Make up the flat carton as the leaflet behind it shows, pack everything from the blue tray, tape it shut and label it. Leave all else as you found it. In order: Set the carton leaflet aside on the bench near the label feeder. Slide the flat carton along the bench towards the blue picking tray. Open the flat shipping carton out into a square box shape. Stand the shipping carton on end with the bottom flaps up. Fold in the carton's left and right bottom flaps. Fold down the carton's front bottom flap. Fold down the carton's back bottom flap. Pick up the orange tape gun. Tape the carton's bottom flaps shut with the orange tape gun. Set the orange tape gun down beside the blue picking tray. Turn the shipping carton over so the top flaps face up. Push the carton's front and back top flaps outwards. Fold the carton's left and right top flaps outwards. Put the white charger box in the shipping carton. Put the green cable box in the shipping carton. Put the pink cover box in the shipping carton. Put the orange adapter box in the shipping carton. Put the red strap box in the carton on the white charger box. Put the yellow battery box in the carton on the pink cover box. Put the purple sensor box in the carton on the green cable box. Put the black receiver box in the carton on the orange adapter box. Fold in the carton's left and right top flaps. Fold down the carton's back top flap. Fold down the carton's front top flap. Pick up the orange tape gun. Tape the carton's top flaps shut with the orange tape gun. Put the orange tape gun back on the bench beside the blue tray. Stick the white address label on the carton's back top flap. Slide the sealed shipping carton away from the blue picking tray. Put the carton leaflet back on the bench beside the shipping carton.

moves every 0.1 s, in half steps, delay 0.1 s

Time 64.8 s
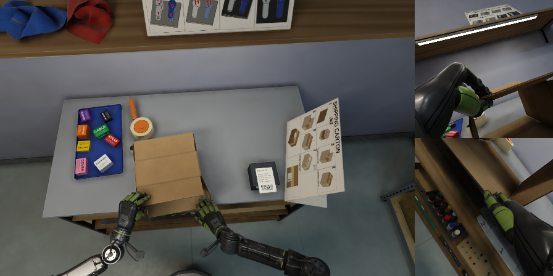C564 R507813298497600507450493586030t555604574i527643597m505655600r482643600l460623585e591749247 L451757315546547576503584446000t516468624i522455624m506454622r488453621l473451609e364758228

Rm499488512r500503496 L584508508e560534552
Ri500499502m499488512r500503497 L553504505e539520531
Ri499499502m499488512 L518498499e514508510
Rm499487512 Lt503474490m499505496r501502499
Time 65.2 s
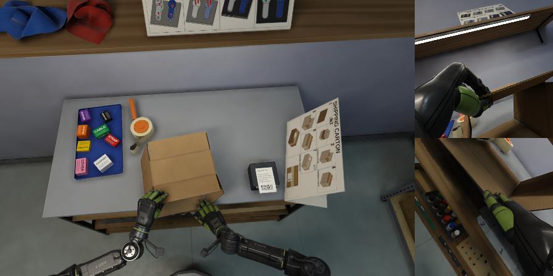C564 R507813298496600507450492586030t555604574i527642598m505654601r482646597l460623585e591748247 L463758317545547576503584446000t516468624i522455624m505454622r488454621l473451609e373763235

Ri499500500m499487513
Ri500501499r501499500 Lt502480494i498509496m500504498r500502499
Rm499487512 Lt501493498i499503499m502502499r500501500
Lt500501500i500499501m502499501r500499500l500499500
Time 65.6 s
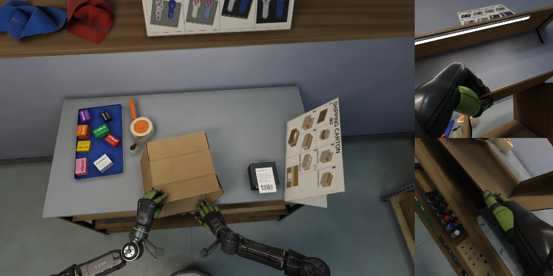C564 R507813298496600507450492586030t555604574i527643597m505654601r483644598l460623585e591749247 L463758317546547576503584446000t516469625i523455624m505454622r488454621l473451609e373763235

Ri500501499m498487513 Lt500503499i498496501m501497500r500496500l500496500
Rm498487513 Lt500504499i500495501m500494500r500496500l499495500
Rl500500499 Lt500514499i501472502m501482502r499476501l499478501
Rl499500500 Lt499518499i501472502m500478503r500477502l500476500
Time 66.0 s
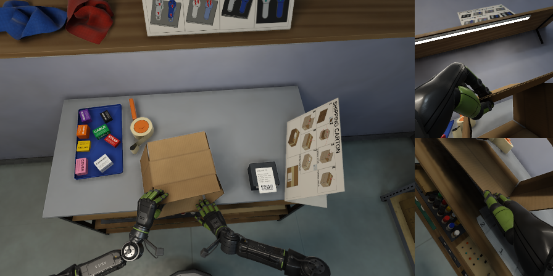C564 R507813298496600507450492586030t555604574i527644597m505654601r483644597l460623585e591749247 L463758317546547575503584446021t516478624i523442627m505443623r488441622l471438611e373763235

Lt499515500i500477500m499483503r500482501
Lt499502501i498490499m499488502r500490500l501490499
Rl500500499 Lt500494501m499493501
Rm498486514l501501499
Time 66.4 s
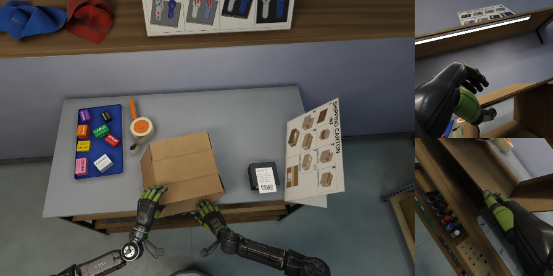C564 R507813298496600507450492586030t555604574i527644597m505654601r483644597l459623586e591749247 L463758317546547575503584446043t515486624i522426626m505428625r488427622l472423610e372763235

Rl501501499 Lr500498500
Lt500498500
Rl501500499
Rl501501499 Lt500498500
Rm498487513l501500500
Rr499499502 Lt499498500
Rl500500499
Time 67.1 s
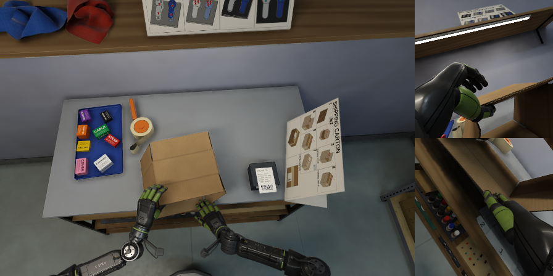C564 R507813298496600507450492586030t555604574i527644597m504654602r483645597l460624584e591749247 L463758317546547575503584446041t515481625i521426626m504425625r488425622l472423610e372763235

Rm498488512r499500501l500499500 L501496496
Rr499500500 L505486475
R505512493r499501499 L509476452
R501506492m498488511r499499501l500501499 L512472444
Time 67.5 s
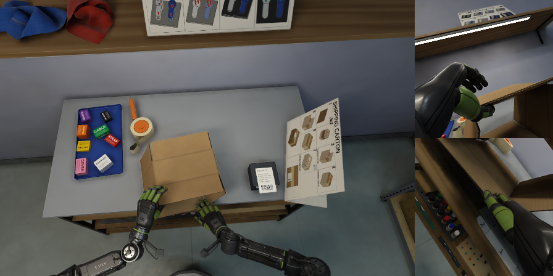C564 R507813298496600507450492586030t555604574i527644597m504654602r483645598l460622585e591749247 L463756313546547576503584446040t514481625i521426626m504425625r488425622l472423610e372763234

R497496490r499500500l500502499 L509474448t502498500
R490480483m499488511r500500499l500499501 L501482462498500498500t502498499
R486464472m500489509r500500499l500499501 L488492475495498493500e488492490
R491460451493504497500l501500500 L469500482488496484500t502498499
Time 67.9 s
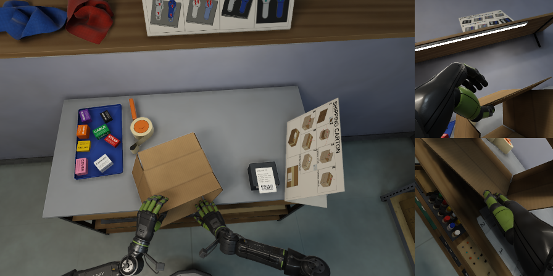C564 R505808295497600505451495587026t555604574i527644597m503645610r482645597l460621587e591747248 L464752304546547575506583444040t514481624i521426626m504425625r488425622l472423610e370763232

R501464437496506499500m500497503 L451504483482496474500
R505468437497508505500m501505496e520488483 L447508483480496471500
R507468447497510510500m501511491 L451510485482494472500t501499500
R512470470493516523500m501509491r500499501 L460512491485494478500
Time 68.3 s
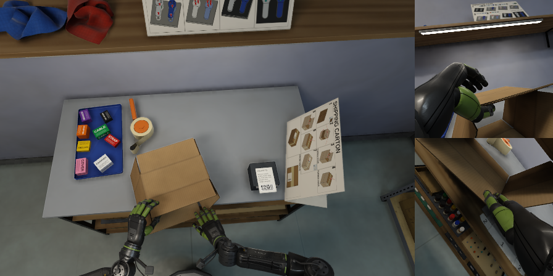C564 R505802284495600503455495589026t555604574i527644597m504645610r483645597l461623585e595745244 L455754300553547570521573435039t516480624i521426626m504425625r488425622l472423610e363761223

R515474492489520536500m501506494l499500500 L469512496487496482500
R517476506488522544500r499499502 L475514497488496484500t499500501
R516476512489522548500r499501500 L479516497488496484500
R516476512489522550500 L479514495490498483500e487490482
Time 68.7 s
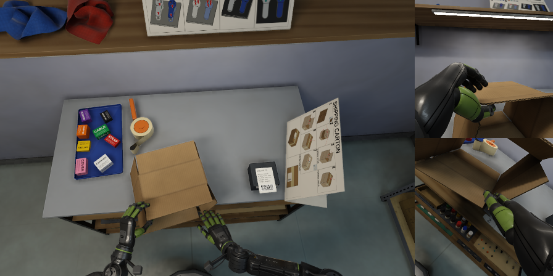C564 R507796282468595498471492595030t555604574i527644597m505653603r482644598l460623585e603739233 L448757300557547568533562429039t516480624i521426626m504425625r488425622l472423610e360760217

R516478512489524550500m499501499 L479514495490498485500t499500500e488488484
R516478510489524550500r500500499 L479514497490496485500e488490486
R514478510489522550500r500501499 L479514497488496486500e492494483
R512480510489522550500r500500499 L479514497488496486500e491496481
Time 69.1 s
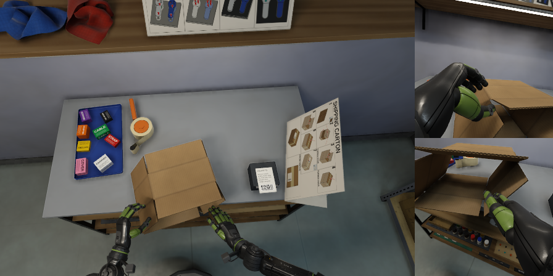C564 R510790286432573500493494600030t555604574i527644597m504654602r482645597l460623585e607735224 L444761299562545565543550425039t515480625i521426626m504425625r488425622l472423610e358758214

R512480510489522548500 L479512497490498485500e490492483
R509482509490520544500 L479514497492498487500e490490485
R507484507490518540500 L481510497492496487500
R505486505490518540500 L483510496492496487500
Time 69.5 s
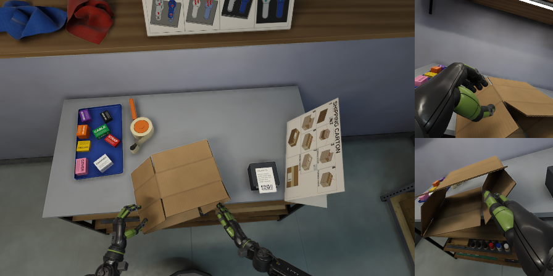C564 R512786288413550506507500600030t555604574i527644597m504654602r482645597l460623585e608739216 L440763299565543563548541422040t515480625i521426626m504425625r488425622l472423610e356756210

R505484507490520544500 L483512496490498487500
R507482509488524546500 L481514497490498485500
R509480509489524548500m500501499 L479512495490496485500
R509480509489524550500m500499500 L477514495490496485500
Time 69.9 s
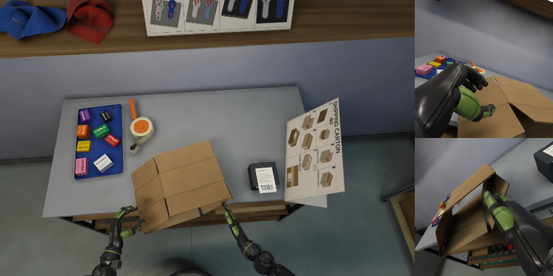C564 R513781291403516519521515597030t555604574i527644597m504654602r482645597l460623585e603755202 L436767298568540561555528421040t515480625i521426626m504425625r488425622l472423610e354754207

R507482509487524550500m500499500 L479514497488498486500
R505482509488522546500 L482514499490498485500
R503488506494512527500m500501499 L488506500495498491500
L496502499
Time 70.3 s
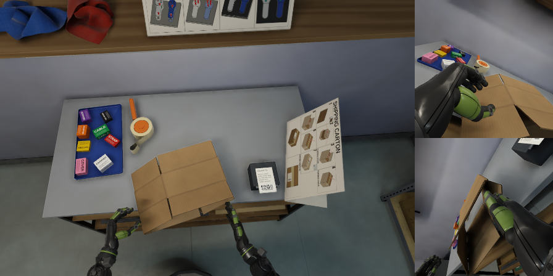C564 R515777293406489532528530591029t555604574i527644597m505652602r482645597l460623585e593768192 L432769298571538560558517420040t515480625i521426626m504425625r488425622l472423610e353753204

hold
hold
hold
hold
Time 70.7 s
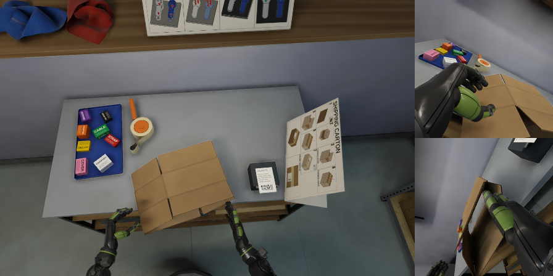C564 R515777293406488532528530591030t555604574i527644597m505653602r482645597l460623585e593768192 L432769298571538560558517420040t515480625i521426626m504425625r488425622l472423610e353752204

hold
L502498500
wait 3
Lt506498500i500494500m500499500
Lt531483497i501475498m500486503r499494501l500499500
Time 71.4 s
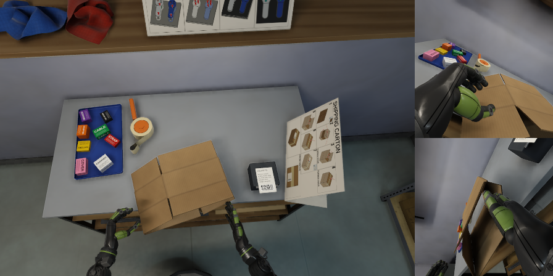C564 R515777293406488532528530591030t555604574i527644597m505653602r482645597l460623585e593768192 L432769298571538560558517420040t516480625i521425626m504425625r488425622l472423610e353753204

Lt550462484i503450487m499459500r498479502l497489498
Lt547443467i505443476m500438488r496450491l493476493
Lt519435456m500439475r496445482l489462482
Lt489446461i502481485m501461477r497459480l492470482
